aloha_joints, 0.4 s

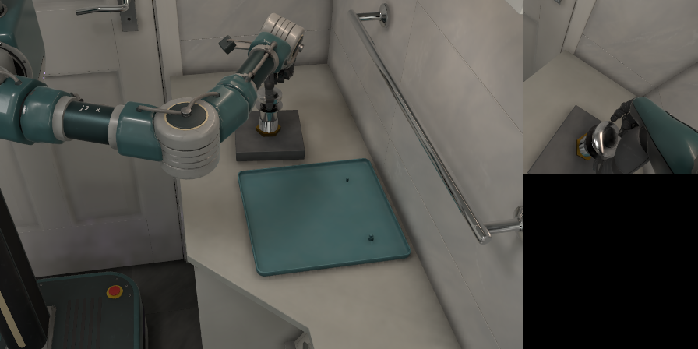R joints 88 25 -86 82 104 -60 -29, 568 72 133, -1 -1 -100, 13 99 -1, 45, tips 15 6 124, 15 88 125, 6 44 74, -10 40 66, -21 39 59. Torso joints 627. Base. Camera 378 -1001 879, 12 73 -67, 99 -15 1
[1.528, 0.430, -1.499, 1.433, 1.821, -1.047, -0.510, 0.47, 0.015, 0.006, 0.124, 0.015, 0.088, 0.125, 0.006, 0.044, 0.074, -0.010, 0.040, 0.066, -0.021, 0.039, 0.059, 0.627, 0.000, 0.000, 0.000]

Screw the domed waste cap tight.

[1.450, 0.247, -1.333, 1.083, 1.976, -1.475, -1.230, 0.37, 0.015, 0.012, 0.124, 0.015, 0.080, 0.125, 0.006, 0.044, 0.074, -0.010, 0.041, 0.066, -0.021, 0.039, 0.060, 0.628, 0.000, 0.000, 0.000]
